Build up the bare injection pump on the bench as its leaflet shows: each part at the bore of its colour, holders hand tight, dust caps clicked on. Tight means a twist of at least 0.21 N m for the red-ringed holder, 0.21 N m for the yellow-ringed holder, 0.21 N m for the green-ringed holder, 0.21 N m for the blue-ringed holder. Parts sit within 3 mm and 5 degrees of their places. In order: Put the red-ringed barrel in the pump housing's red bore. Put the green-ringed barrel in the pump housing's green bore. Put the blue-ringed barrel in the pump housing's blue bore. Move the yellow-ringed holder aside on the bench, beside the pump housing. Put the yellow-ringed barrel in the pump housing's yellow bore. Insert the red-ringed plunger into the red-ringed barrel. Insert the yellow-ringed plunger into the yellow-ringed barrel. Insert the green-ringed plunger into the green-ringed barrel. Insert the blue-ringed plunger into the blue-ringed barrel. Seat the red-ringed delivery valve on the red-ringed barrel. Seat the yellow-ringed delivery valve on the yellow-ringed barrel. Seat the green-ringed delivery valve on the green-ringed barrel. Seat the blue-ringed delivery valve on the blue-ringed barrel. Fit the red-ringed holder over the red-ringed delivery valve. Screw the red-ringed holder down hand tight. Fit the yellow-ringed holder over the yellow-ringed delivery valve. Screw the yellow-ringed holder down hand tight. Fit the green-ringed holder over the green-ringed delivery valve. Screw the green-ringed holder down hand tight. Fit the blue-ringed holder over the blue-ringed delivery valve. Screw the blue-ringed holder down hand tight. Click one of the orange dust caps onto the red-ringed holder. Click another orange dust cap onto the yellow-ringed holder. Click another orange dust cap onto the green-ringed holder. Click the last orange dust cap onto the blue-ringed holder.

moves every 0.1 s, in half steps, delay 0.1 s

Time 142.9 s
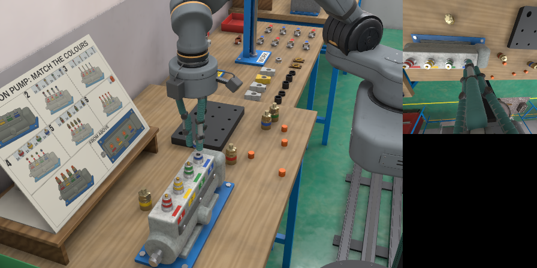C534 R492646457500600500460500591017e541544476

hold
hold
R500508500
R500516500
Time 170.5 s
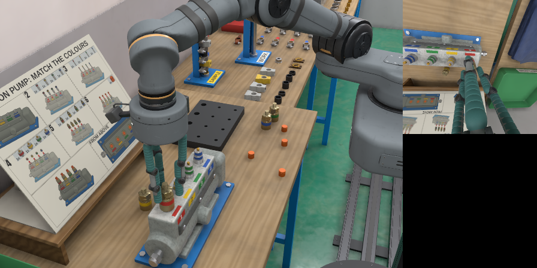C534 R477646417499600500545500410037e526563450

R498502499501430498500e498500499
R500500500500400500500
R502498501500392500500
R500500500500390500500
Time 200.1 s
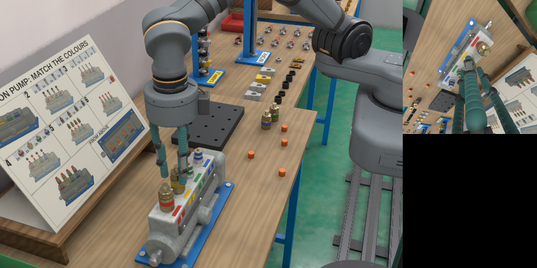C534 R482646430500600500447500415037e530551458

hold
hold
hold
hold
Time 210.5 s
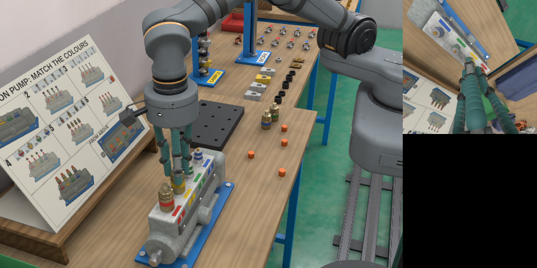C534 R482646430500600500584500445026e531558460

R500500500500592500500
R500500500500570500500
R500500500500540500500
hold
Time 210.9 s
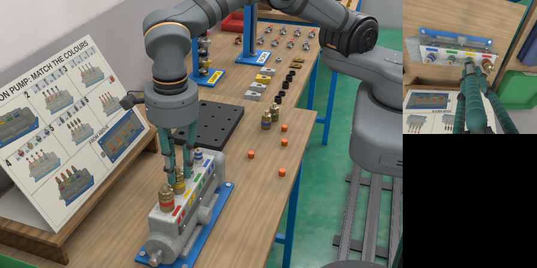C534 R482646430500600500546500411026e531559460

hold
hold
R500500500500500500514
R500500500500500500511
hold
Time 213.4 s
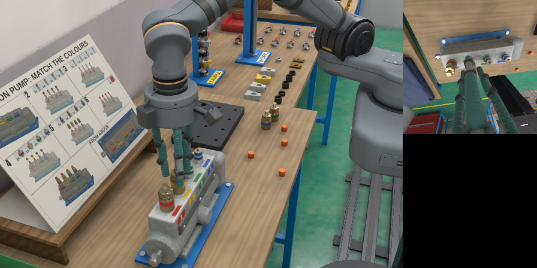C534 R482646430500600500457500590037e530554459

R498498499500390500500
R500500500500390500500
R500500500500388500500
R500500500502390501500
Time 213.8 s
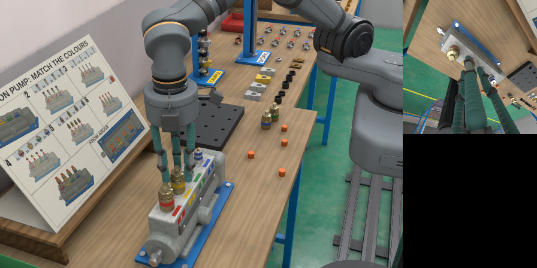C534 R482646430500600500404500529037e530553459

R500500500502390501500
R500500500500390500500
R500500500500388500500
R500500500500398500500e498502499
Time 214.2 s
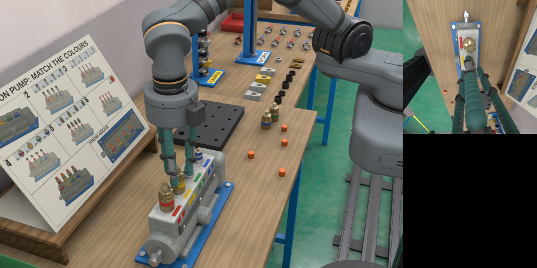C534 R482646430500600500409500458037e530552458

R500500500500416500500
R500500500500444500500
R500500500500476500500
hold
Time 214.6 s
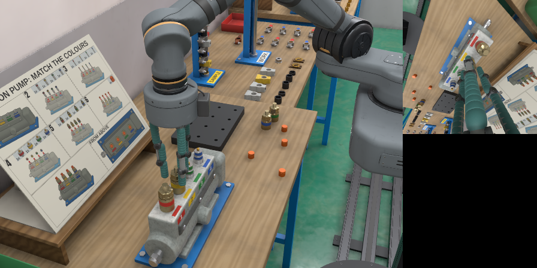C534 R482646430500600500444500417037e530552458

R500500500502500501500
R500500500500500500481
R500500500500500500500
hold
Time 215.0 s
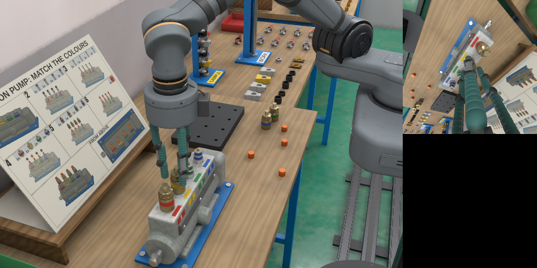C534 R482646429500600500444500417035e530552458

hold
hold
hold
hold
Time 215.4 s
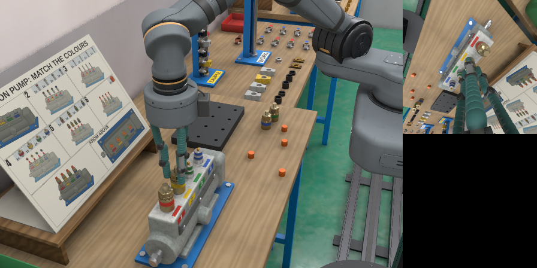C534 R482646430500600500444500417026e530552458

hold
R500500500500524500500
R500500500500570500500
R500500500500600500500
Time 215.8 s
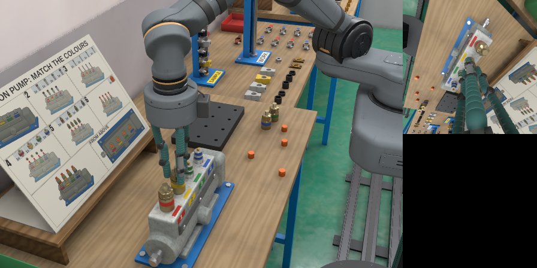C534 R482646429500600500426500433026e530552458

R500500500500608500500e499510502
R500500500500610500500
R500500500500612500500
R500500500500612500500
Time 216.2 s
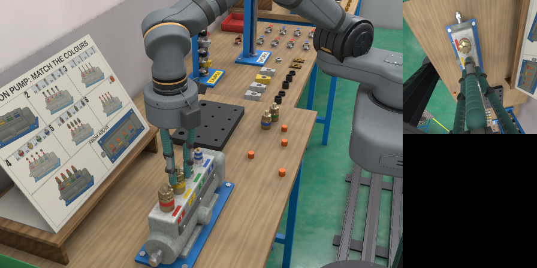C534 R482646429500600500400500509026e530553458

R500500500500610500500
R500500500500610500500
R500500500500610500500
R500500500500610500500
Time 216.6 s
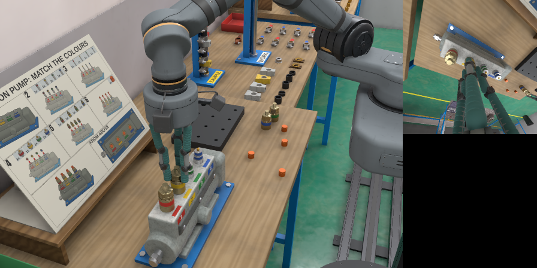C534 R482646429500600500431500573026e530553458

R500500500500612500500e504510506
R500500500500610500500
R500500500500610500500
R500500500500610500500
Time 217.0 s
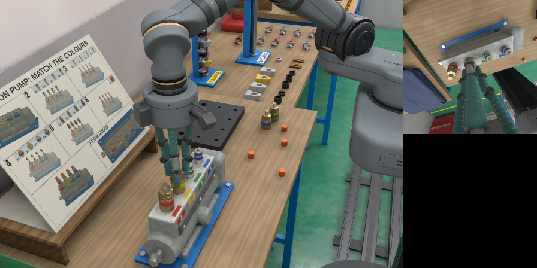C534 R482646430500600500517500598026e530555459

R500500500500610500500
R500500500500612500500
R500500500500612500500
R500500500500612500500
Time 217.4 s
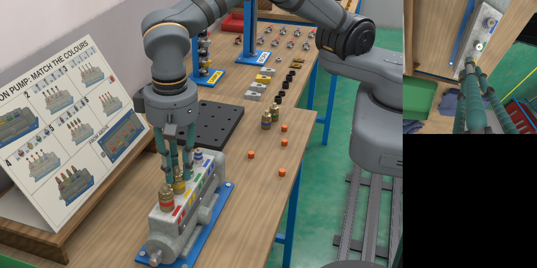C534 R482646430500600500584500554026e530556459

R500500500500612500500e503508503
R500500500500610500500
R500500500500610500500
R500500500500610500500
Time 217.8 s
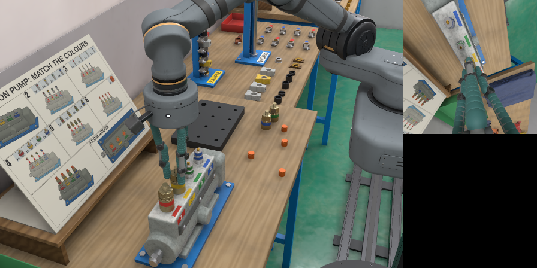C534 R482646430500600500599500484026e531557459

R500500500500612500500e503510503
R500500500500602500500
R500500500500584500500
R500500500500556500500
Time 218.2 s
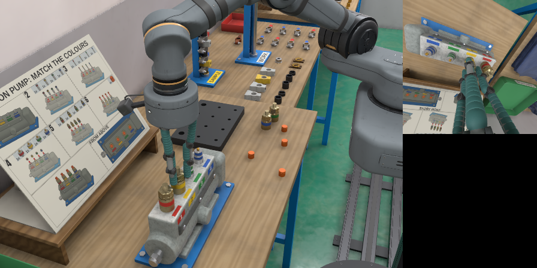C534 R482647430500600500553500415026e531559460

R500500500500524500500
hold
R500500500500500500500
hold
R500500500500500500514
R500500500500500500511
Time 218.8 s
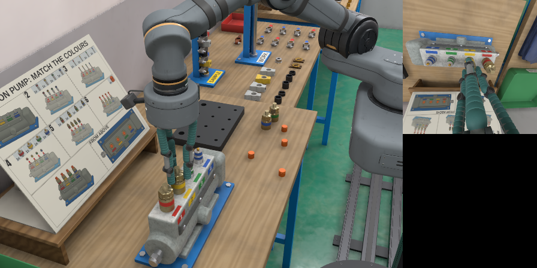C534 R482647430500600500544500410026e531559460

hold
hold
hold
hold
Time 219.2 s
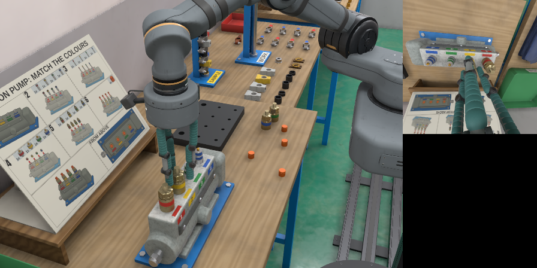C534 R482647430500600500544500410037e531559460

R500500500500476500500
R500500500500432500500
R500500500500400500500
R500500500500390500500
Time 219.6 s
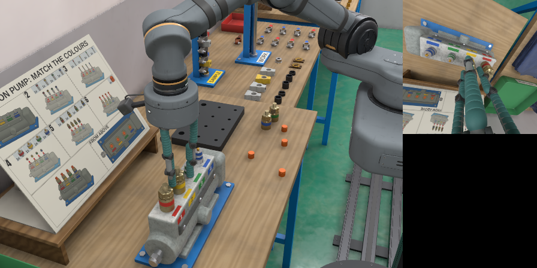C534 R482647430500600500571500429037e531558460

R500500500500388500500
R500500500500388500500
R500500500500388500500e500500500
R500500500500390500500
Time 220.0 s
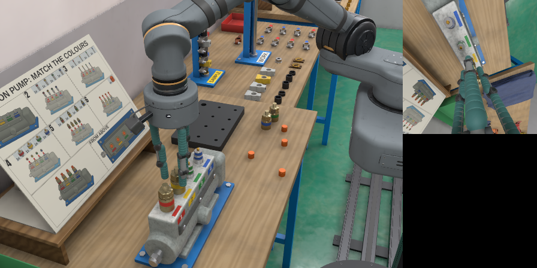C534 R482647429500600500600500505037e531556459

R499500502500390500500
R500500500500390500500
R500500500500390500500
R500500500500388500500
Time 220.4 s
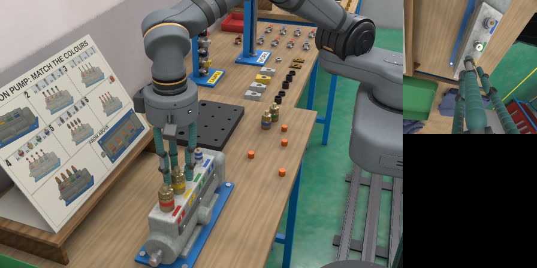C534 R482647430500600500556500583037e530555459

R500500500500388500500
R500500500500390500500
R501500498500390500500
R500500500500390500500e498502499
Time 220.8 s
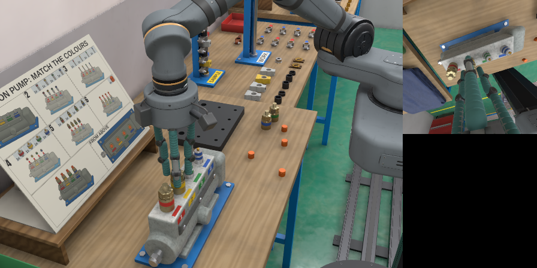C534 R482647429500600500486500599037e530554459

R499500502500390500500
R499500502500390500500
R500500500500390500500
R500500500500390500500
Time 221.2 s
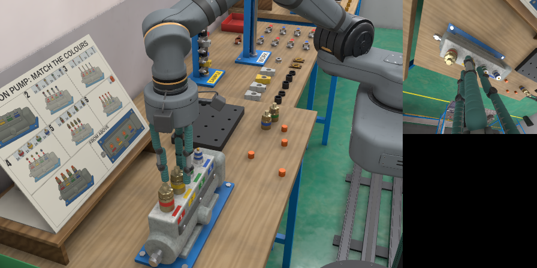C534 R482647430500600500412500548037e530553459

R500500500500388500500
R500500500502390501500
R500500500502390501500
R501500498500390500500e500504500
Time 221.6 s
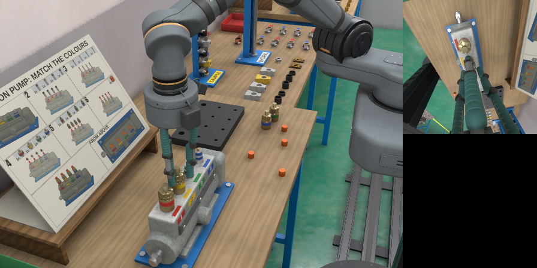C534 R482647430500600500403500478037e530552458

R500500500500398500500
R499500502500416500500
R500500500500444500500
R501500498500476500500
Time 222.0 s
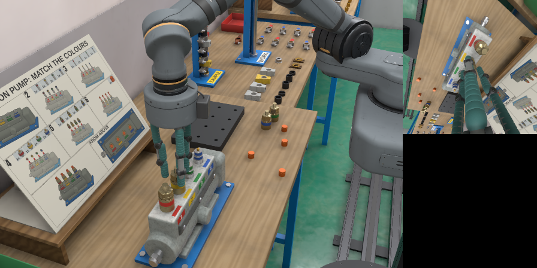C534 R482647430500600500439500421037e530552458

hold
R500500500500500500500
R500500500500500500481
hold
hold
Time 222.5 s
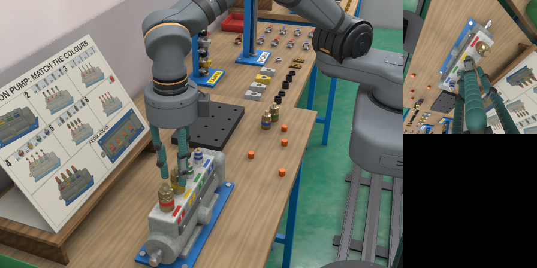C534 R482647430500600500444500417035e530552458

hold
hold
hold
hold
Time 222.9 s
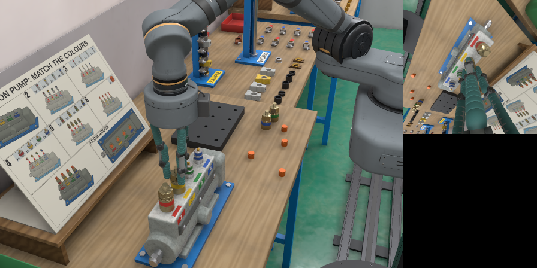C534 R482647430500600500444500417026e530552458

hold
R500500500500524500500
R500500500500568500500
R500500500500598500500
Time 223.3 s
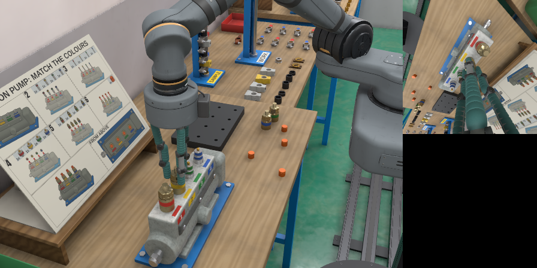C534 R482647430500600500438500421026e530552458

R500500500500608500500
R500500500500608500500
R500500500500608500500e499510502
R500500500500608500500
